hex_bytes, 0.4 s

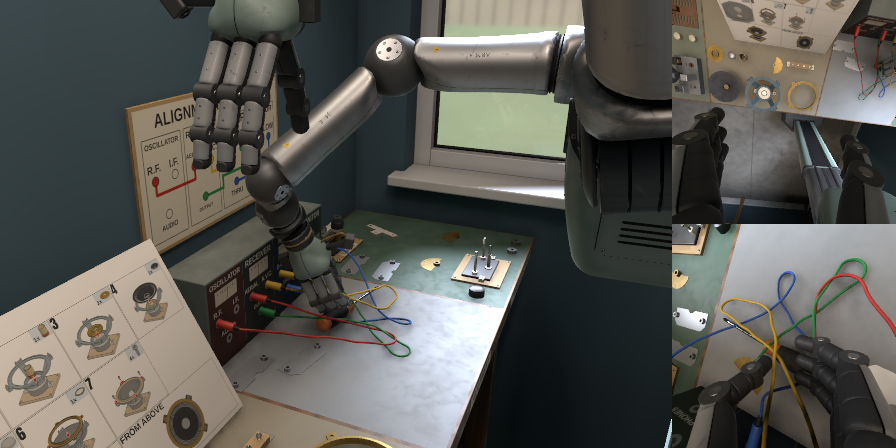R 2 560 1044, 45 87 21, -6 27 -96, 26, tips 0 -23 145, 23 21 146, 0 21 147, -23 18 146. L -65 128 555, 0 100 0, 36 0 93, 126, tips 0 76 145, 23 -74 147, 0 -74 147, -23 -74 147. Base. Camera 622, 0 37 93, 100 0 0

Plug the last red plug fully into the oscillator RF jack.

888864825800800800CAD80080080080080080080080080080081B807800800800800800800000800800800800800800800800800800800800800800800
